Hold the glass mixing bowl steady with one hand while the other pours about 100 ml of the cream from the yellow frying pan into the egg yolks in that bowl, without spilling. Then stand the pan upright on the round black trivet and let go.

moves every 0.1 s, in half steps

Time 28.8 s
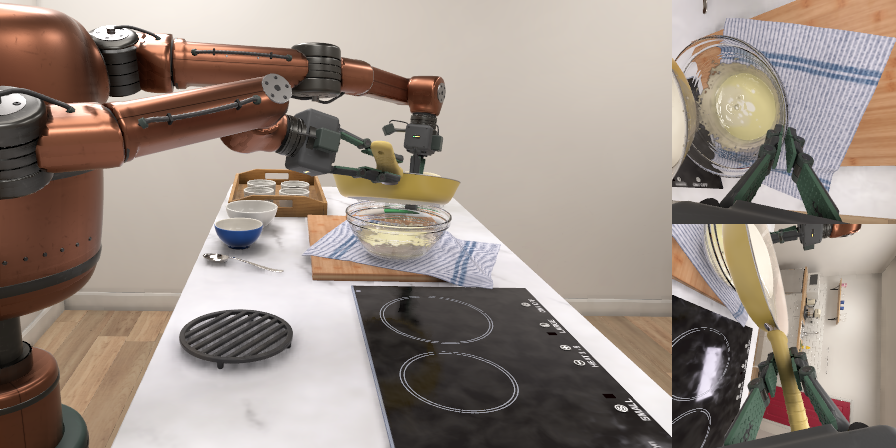C516 R524550508587528541513408536022e406531418 L549587604491597478536524590007e489511559

R492534487525500494500
hold
R495508496
hold
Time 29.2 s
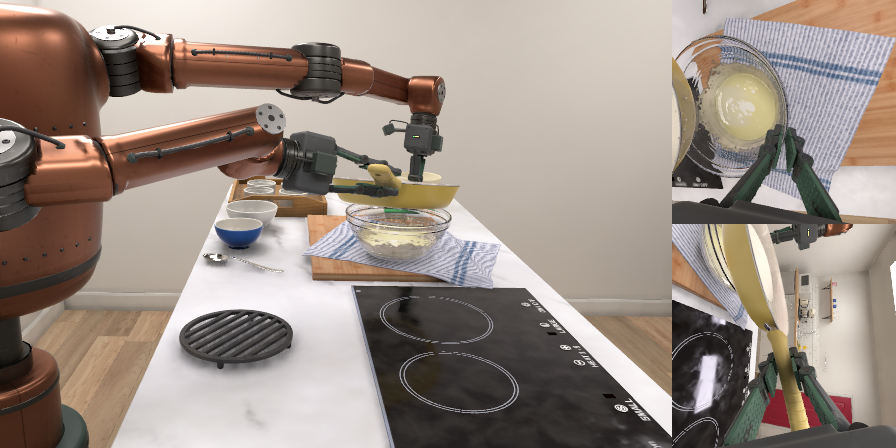C516 R524554506587523543511405529022e403539416 L549587604491597478536524590007e489511559

hold
hold
hold
hold
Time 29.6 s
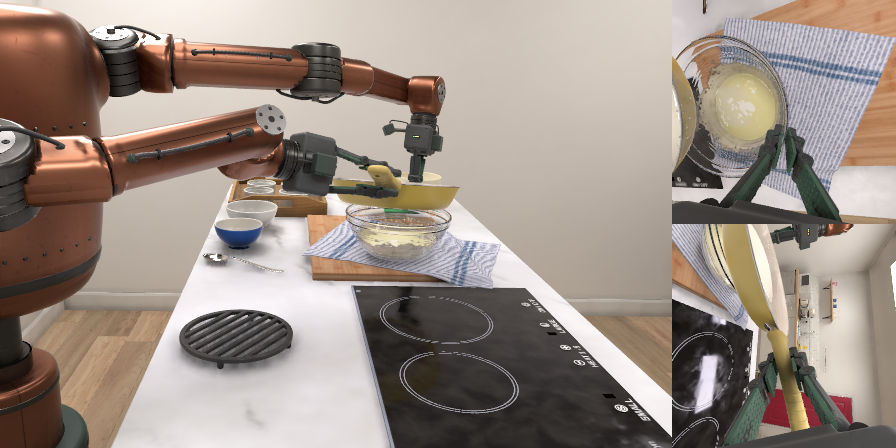C516 R524555506587523543511405529022e403539416 L549587604491597478536524590007e489511559

hold
hold
hold
hold
